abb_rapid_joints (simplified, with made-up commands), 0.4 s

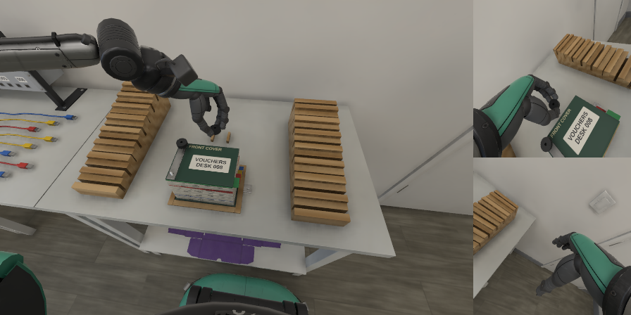R joints 116 105 -84 126 -93 76 -159, 404 -404 257, 1 1 -100, 100 0 1, 96, tips 15 -12 123, 21 106 124, 4 106 125, -13 107 122, -28 104 102. L joints 122 64 -115 125 86 -46 39, 450 111 151, -14 -17 -98, -87 49 4, 18, tips 15 -31 124, 24 -62 125, 6 -64 125, -10 -43 56, -22 -42 51. Torso joints 222. Base. Head 8 45. Camera 144 11 463, 59 10 -80, 14 -99 -2
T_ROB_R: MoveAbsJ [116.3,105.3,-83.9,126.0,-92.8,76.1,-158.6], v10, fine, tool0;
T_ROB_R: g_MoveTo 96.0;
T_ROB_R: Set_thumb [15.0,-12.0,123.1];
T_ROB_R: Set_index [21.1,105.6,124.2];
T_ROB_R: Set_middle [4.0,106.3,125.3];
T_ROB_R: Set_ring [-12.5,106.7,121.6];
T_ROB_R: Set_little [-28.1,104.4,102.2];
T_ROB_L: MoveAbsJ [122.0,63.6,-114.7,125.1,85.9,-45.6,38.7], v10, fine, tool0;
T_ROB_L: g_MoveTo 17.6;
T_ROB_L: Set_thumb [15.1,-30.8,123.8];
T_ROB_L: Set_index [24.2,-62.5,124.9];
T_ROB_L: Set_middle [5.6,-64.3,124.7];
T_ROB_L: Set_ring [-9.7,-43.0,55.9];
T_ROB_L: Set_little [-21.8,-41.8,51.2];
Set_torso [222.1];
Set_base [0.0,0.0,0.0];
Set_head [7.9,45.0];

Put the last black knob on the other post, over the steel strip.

T_ROB_R: MoveAbsJ [116.3,105.3,-83.9,125.9,-92.9,76.1,-158.6], v10, fine, tool0;
T_ROB_R: Set_thumb [14.9,-12.0,123.1];
T_ROB_L: MoveAbsJ [120.0,76.6,-111.1,121.5,107.2,-53.2,-1.1], v200, fine, tool0;
T_ROB_L: g_MoveTo 3.1;
T_ROB_L: Set_thumb [17.0,-48.5,118.0];
T_ROB_L: Set_index [22.5,-53.8,122.0];
T_ROB_L: Set_middle [5.6,-56.3,121.7];
T_ROB_L: Set_ring [-9.8,-43.3,55.7];
T_ROB_L: Set_little [-21.4,-41.3,51.9];
Set_base [0.0,0.1,0.0];
Set_head [8.0,44.9];
